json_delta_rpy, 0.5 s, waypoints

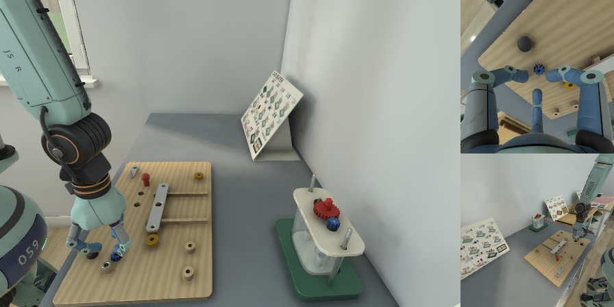R 294 -48 56, 1 0 -100, 92 38 1, 32, tips 0 -24 132, 21 12 133, -21 12 133. Base. Camera 498 -421 492, 9 86 -49, 100 -8 4

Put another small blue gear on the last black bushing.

{"arm": {"position": {"x": 4.7, "y": -1.0, "z": -1.2}, "rotation": {"roll": 0.0, "pitch": 0.3, "yaw": 0.0}, "thumb": {"thumb_x": 0.0, "thumb_y": 0.1, "thumb_z": 0.0}, "index": {"index_x": -0.8, "index_y": 0.2, "index_z": 0.1}, "middle": {"middle_x": -0.1, "middle_y": 0.1, "middle_z": -0.1}}, "base": {"forward": -2.4, "left": 0.3, "turn_left": 0.0}}
